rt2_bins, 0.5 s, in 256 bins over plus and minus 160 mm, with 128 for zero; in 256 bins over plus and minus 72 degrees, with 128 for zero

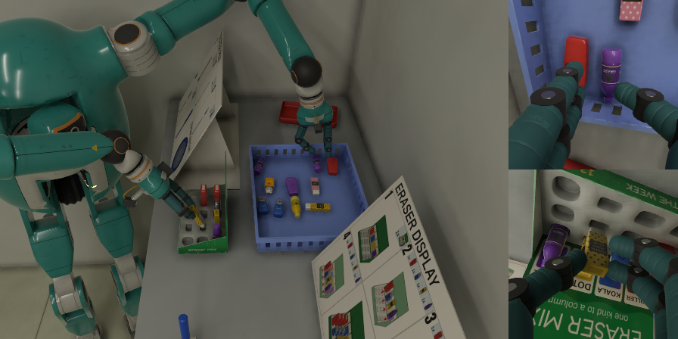R 346 241 76, 23 55 -81, -97 8 -22, 16, tips 0 -14 145, 12 21 146, -12 17 146. L 273 643 78, 11 23 -97, -43 -87 -25, 24, tips 0 26 142, 12 -17 157, -12 -14 157. Base. Camera 1104 35 862, -68 34 -65, 43 90 2

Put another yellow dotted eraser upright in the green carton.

0 128 127 122 127 128 130 254 128 128 128 128 128 128 128 128 128 127 126 100 128 128 119 206 128 128 128 128 128 128 128 128 128 128 128 128
